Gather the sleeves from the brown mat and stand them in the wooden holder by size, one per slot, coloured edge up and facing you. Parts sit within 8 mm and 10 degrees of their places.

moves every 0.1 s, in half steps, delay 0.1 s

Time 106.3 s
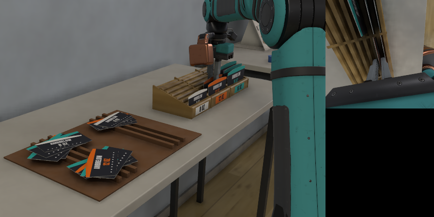C520 R546594569500600500583500444010

hold
hold
hold
R501484496
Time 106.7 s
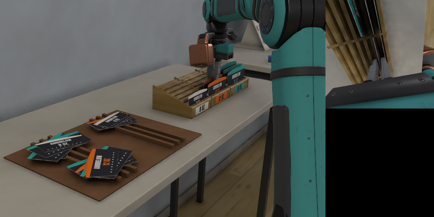C520 R546594569500600500583500444010

R498470493
R478448477
R453438457500498500500
R418448427500496500500
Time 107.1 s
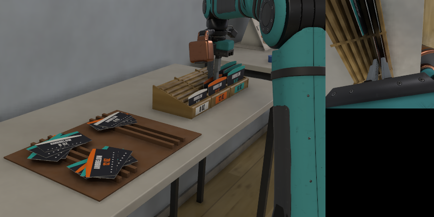C520 R545589568500600500583500444010

R390470404500494500500
R374492389500492500500
R368504384500492500513
R366510383500492500500
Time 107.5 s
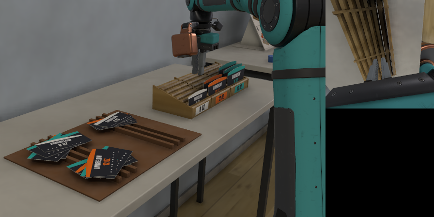C520 R529584555500600500584500446010

R366514383499492501513
R366518383500492503500
R368522384500492503512
R368526384499492501500
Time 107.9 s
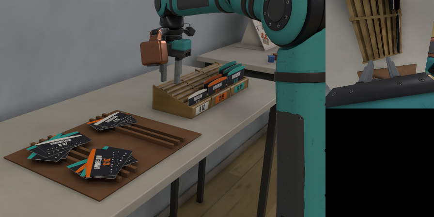C520 R507586536501600500587499450036

R366530385499492501511
R369536385499492501500
R374540389499492501500
R394544405
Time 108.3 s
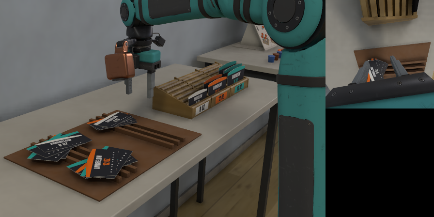C520 R485592517501600500589499454059

R416548426499496501500
R447542454
R473534476
hold
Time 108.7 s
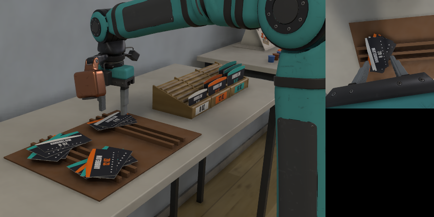C520 R469600503501600500590499456059

hold
R500500497
hold
hold
R501508499
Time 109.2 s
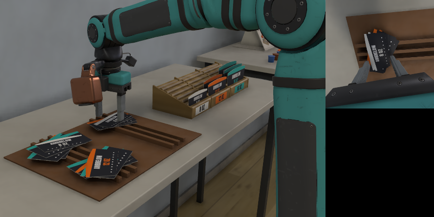C520 R469602503500600500590500456059

R501516499
R501518499
R501512499
hold
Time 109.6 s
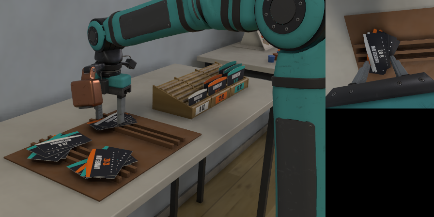C520 R469605503500600500590500456059

hold
hold
R500498497501500501492
hold
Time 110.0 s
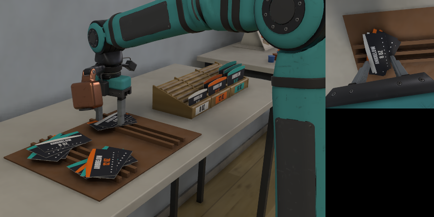C520 R469605503500600500590500456056

R500498497500500500492
hold
hold
hold
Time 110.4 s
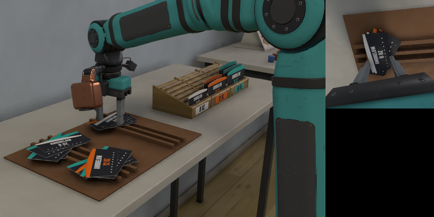C520 R469605503500600500590500456054

hold
R501492499
R504482498500502500500
R525472496500510500500
R549466491501524501500
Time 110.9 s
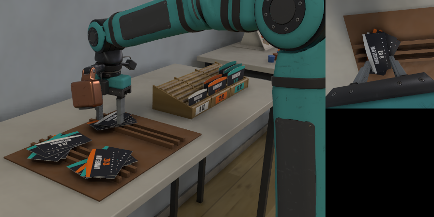C520 R469604503500600500590500456054

R570470488501552501500
R580478487500578500500
R580488487500594500500
R580494487500600497500
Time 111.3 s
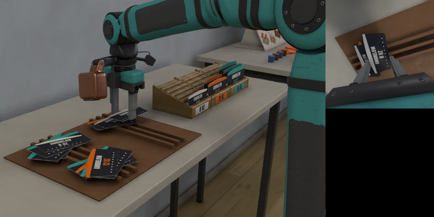C520 R481600501500600500566500425054

R581494485501602499500
R584496485501604499500
R589496486500604500500
R593498488500604500500
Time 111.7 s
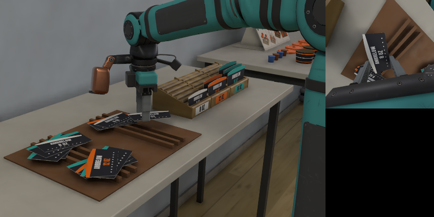C520 R493599499500600500520500402054

R596500490500604500500
R597502494501604499500
R600502500501604499500
R601504503501602499500
